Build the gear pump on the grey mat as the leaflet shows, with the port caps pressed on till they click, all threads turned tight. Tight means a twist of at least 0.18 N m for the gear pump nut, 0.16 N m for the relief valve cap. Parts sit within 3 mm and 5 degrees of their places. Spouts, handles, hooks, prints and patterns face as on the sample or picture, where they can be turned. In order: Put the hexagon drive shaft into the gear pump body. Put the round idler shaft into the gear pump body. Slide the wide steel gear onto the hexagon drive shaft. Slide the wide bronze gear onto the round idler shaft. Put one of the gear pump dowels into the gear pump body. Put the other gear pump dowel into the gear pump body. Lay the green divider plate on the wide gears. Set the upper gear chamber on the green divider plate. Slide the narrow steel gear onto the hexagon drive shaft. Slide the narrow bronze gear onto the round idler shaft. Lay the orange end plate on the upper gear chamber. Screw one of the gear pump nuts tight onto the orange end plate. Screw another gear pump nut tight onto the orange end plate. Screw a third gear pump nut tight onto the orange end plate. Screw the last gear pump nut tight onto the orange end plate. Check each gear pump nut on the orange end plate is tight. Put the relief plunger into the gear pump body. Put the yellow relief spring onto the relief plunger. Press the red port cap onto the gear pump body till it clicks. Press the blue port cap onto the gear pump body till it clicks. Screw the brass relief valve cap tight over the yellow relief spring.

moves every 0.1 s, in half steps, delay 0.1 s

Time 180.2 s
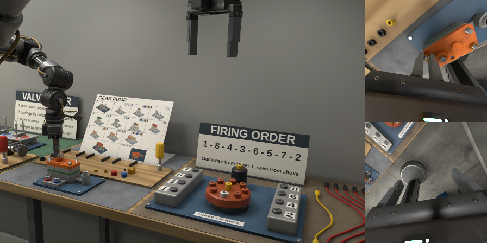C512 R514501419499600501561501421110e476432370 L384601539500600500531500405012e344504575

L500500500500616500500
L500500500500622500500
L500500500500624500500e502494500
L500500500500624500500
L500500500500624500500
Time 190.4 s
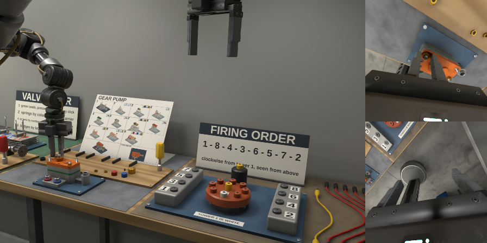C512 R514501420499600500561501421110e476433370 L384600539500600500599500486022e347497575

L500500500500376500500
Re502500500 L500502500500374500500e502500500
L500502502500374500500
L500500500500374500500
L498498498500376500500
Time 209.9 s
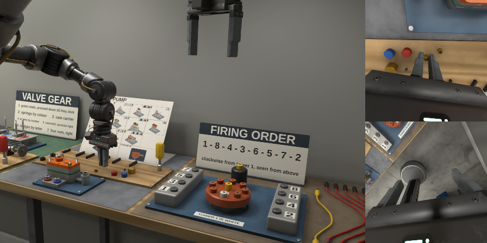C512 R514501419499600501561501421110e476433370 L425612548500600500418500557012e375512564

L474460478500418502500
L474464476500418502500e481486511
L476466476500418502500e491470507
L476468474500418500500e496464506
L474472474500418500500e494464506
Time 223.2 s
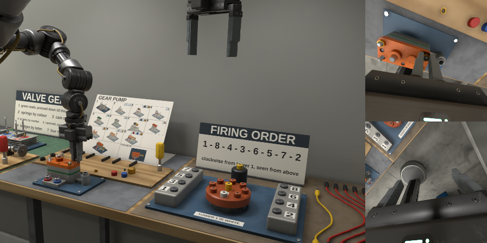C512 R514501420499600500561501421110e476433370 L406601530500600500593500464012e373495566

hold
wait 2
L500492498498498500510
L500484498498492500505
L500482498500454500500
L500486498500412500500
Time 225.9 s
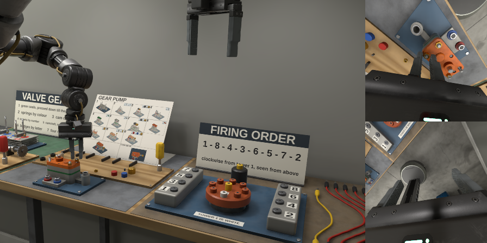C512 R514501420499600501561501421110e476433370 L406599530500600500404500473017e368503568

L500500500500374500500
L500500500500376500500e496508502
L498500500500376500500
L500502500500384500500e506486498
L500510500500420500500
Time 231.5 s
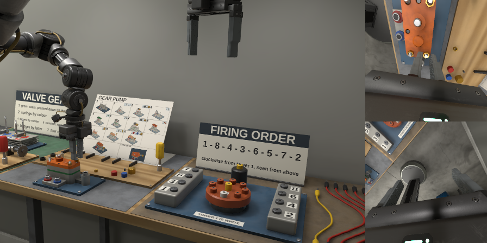C512 R514501420499600500561501421110e477432369 L406599530500600500545500589017e370498568

L500500500500374500500
L500500500500376500500
Re500502500 L500500500502376500500e498508500
L500500500502376500500
L500500500500376500500
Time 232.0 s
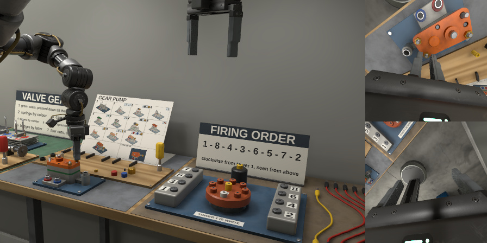C512 R514501420499600500561501421110e477433369 L406599530500600500448500586017e369501568

L500500500500374500500e498506502
L498500500500374500500
L500500498500376500500
L500498500500376500500
L500500500500376500500
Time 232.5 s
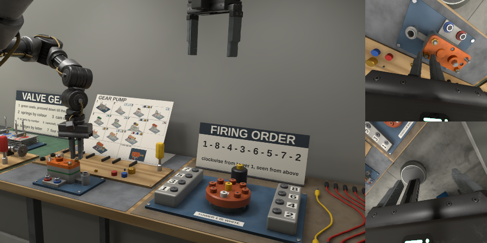C512 R514501420499600501561501421110e476433370 L406599530500600500400500502017e368503568

L498500500500374500500e498506500
L500500500500374500500
L500500500500376500500e500500500
L500502500500376500500e506488498
L500500500500376500500
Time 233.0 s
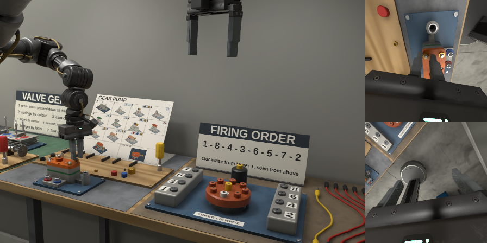C512 R514501419499600500561501421110e477433370 L406599530500600500445500417017e367505569

L500500500500382500500
L498508498500420500500
L498518500
L500516500500492500500
hold
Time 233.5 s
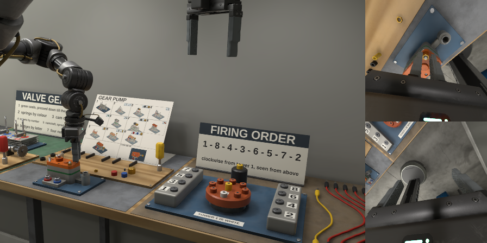C512 R514501419499600501561501421110e476433370 L406600529500600500507500400017e368505568

hold
L500500500500500500491
hold
hold
hold
L500500498500508500500
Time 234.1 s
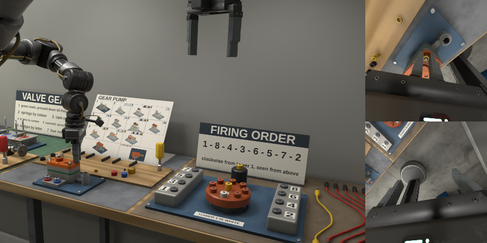C512 R514501419499600501561501421110e476433370 L406601530500600500507500400014e368506568

L500500498500546500494e504492498
L500500498500588500500
L500500500500616500500
L498500500500622500500e504488498
L498500500500624500504
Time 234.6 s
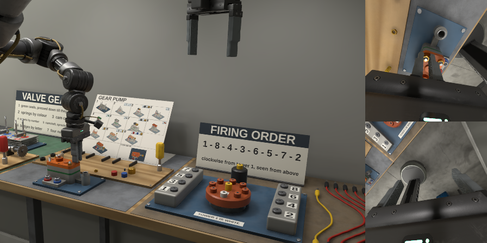C512 R514501420499600500561501421110e477433370 L406601529500600500463500407012e368505568

L498500502500624500500
L500500502500624500500e506486496
L500500502500624500500
L500500502500626500500
L502500502502626500500
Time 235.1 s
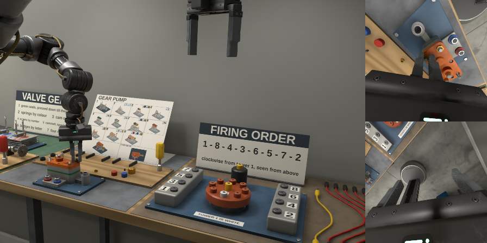C512 R514501419499600501561501421110e477433370 L406601529500600500402500481012e370502568

Re500498500 L502500502502624500500e508486497
L502500502500624500500
L504500502500624500500
L504500502500626500500e508488497
L504500502500624498500
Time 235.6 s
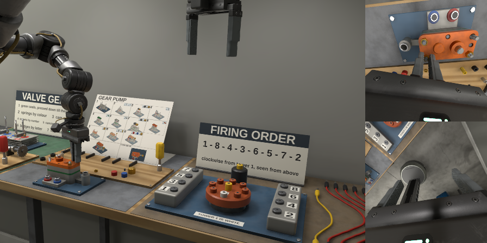C512 R514501419499600501561501421110e477433370 L405601529499600500432500573012e371500567

L504500500500624498500
L506500500500624498500e506484496
L506500500500626500500
L506500498498624500500e498498502
L506500498498624500500
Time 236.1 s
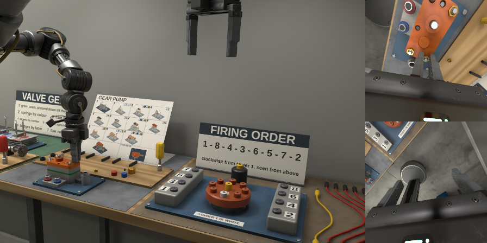C512 R514501420499600501561501421110e477433370 L405601530500600500516500599012e373496566

L504500498498622498500
L504500496498624498500
L504500496498624498500
L504500496500624500500
L502500496500626500500
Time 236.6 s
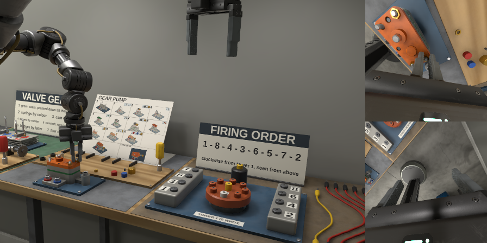C512 R514501420499600500561501421110e476433370 L405602530500600500595500530012e372496566

L502500496498618500500
L502500496498582500500
hold
hold
L500500496
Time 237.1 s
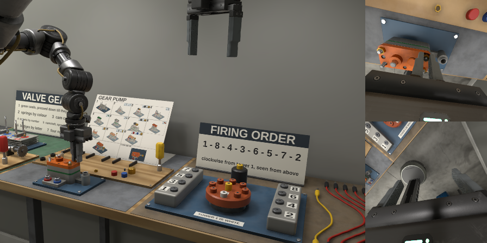C512 R514501420499600500561501421110e476433370 L406602530500600500591500458012e373495566

hold
L500494496500500500510
L500484496500500500505
L500478496500476500500
L500484498500432500500e494492504
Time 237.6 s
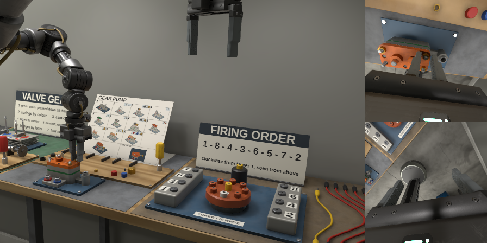C512 R514501420499600500561501421110e476433370 L406601530500600500590500456022e373494566

L500496500498396500500e496502502
L500500502500378500500
L500502500500376500500
L500500500500374500500
L500500498500376500500e494512504
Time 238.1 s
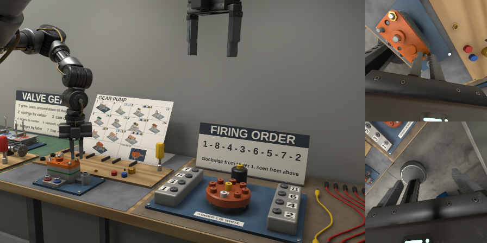C512 R514501420499600500561501421110e477433370 L406599530500600500592500539017e372494566

L498500500500376500500
L498500500500374500500
L500500500500376500500e496510502
L500500500502376500500
L500500500502374500500
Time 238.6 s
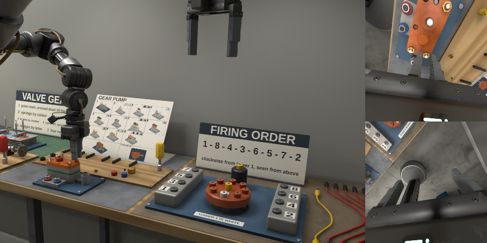C512 R514501419499600501561501421110e476433370 L406599530500600500526500596017e370497567

L500498500500376500500e498508500
L500500500500376500500
L500500500500376500500
L498502500500376500500
L500500500500374500500e498506502
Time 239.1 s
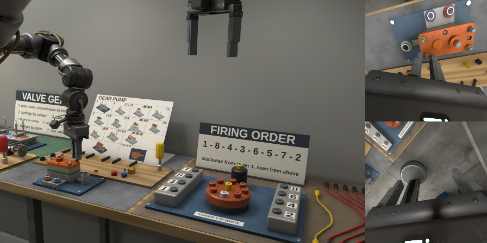C512 R514501419499600501561501421110e477433370 L406599529500600500426500567017e370499568

L500500500500374500500
L500498500500376500500
L500500500500374500500
L500500500500376500500
L500500500500376500500e500504500
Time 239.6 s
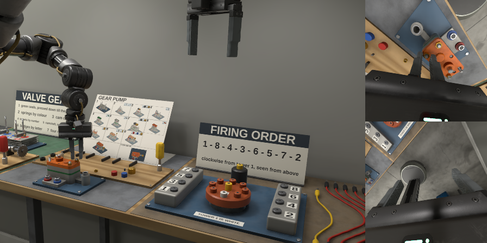C512 R514501419499600501561501421110e477433370 L406599530500600500402500482017e368502568

L500500500500376500500
L500500500500374502500
L498500498500376502500
L498500500500376500500
L500506500500400500500
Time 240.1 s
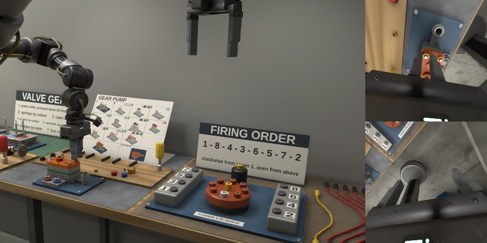C512 R514501419499600501561501421110e476433370 L406599529500600500472500404017e368504569

L500516500500442500500
L500520500e502512498
Le504500498
L500504500500500500500
hold
